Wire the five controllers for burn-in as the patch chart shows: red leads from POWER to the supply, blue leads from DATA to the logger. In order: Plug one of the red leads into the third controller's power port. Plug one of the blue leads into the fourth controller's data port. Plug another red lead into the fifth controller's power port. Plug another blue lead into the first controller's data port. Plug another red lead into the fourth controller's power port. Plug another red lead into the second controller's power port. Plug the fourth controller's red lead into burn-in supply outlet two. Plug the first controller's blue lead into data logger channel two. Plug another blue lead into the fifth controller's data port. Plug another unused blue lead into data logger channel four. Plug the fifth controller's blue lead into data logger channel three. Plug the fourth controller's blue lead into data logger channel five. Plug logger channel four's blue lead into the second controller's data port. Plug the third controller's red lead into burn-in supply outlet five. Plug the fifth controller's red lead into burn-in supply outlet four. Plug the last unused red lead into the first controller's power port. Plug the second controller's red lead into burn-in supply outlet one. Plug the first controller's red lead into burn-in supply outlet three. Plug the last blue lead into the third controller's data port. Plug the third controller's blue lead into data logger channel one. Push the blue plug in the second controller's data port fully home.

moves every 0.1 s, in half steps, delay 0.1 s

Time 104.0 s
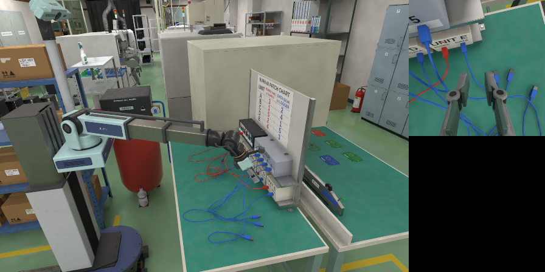C526 R551670478550587499498500400024e501619488

R426572385500534500500
R428572384500534500500
R428572384500534500500
R428574384500532500500
R431570391500532500500
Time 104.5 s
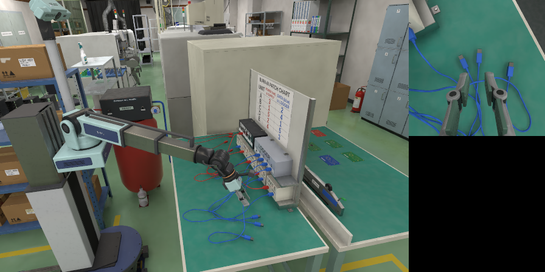C526 R538684456549587488475500403024e488631474

R437562404500528500500
R453546427500522500500
hold
R486512480
R495504494
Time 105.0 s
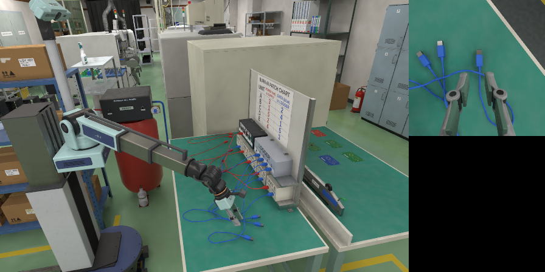C526 R528694440546587481461501408024e480641463

hold
hold
hold
R513522494
R525546488500502500500
R538570482
